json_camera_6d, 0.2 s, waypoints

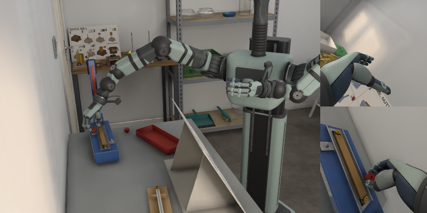R -292 97 1594, 4 92 38, -78 26 -56, 18, tips 14 23 104, 20 53 105, 5 54 105, -9 34 51. L 239 -83 1251, -97 -20 12, 18 -28 94, 81, tips 13 10 103, 18 -89 104, 3 -89 105, -11 -90 102. Base. Camera 755, -4 -93 -37
{"right": {"position": [-0.292, 0.097, 1.594], "rotation": [0.620, 0.277, -0.735, -0.784, 0.261, -0.563], "gripper": 0.018, "thumb": [0.014, 0.023, 0.104], "index": [0.020, 0.053, 0.105], "middle": [0.005, 0.054, 0.105], "ring": [-0.009, 0.034, 0.051]}, "left": {"position": [0.239, -0.083, 1.251], "rotation": [0.151, -0.941, -0.304, 0.176, -0.277, 0.945], "gripper": 0.081, "thumb": [0.013, 0.010, 0.103], "index": [0.018, -0.089, 0.104], "middle": [0.003, -0.089, 0.105], "ring": [-0.011, -0.090, 0.102]}, "base": [0.000, 0.000, 0.000]}

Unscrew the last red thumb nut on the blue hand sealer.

{"right": {"position": [-0.293, 0.096, 1.593], "rotation": [0.806, 0.192, -0.559, -0.590, 0.318, -0.742], "gripper": 0.003, "thumb": [0.015, 0.045, 0.097], "index": [0.019, 0.044, 0.102], "middle": [0.005, 0.045, 0.101], "ring": [-0.009, 0.034, 0.050]}, "left": {"position": [0.239, -0.082, 1.251], "rotation": [0.151, -0.941, -0.304, 0.175, -0.278, 0.945], "gripper": 0.081, "thumb": [0.013, 0.010, 0.103], "index": [0.018, -0.089, 0.104], "middle": [0.003, -0.089, 0.105], "ring": [-0.011, -0.090, 0.102]}, "base": [0.000, 0.000, 0.001]}
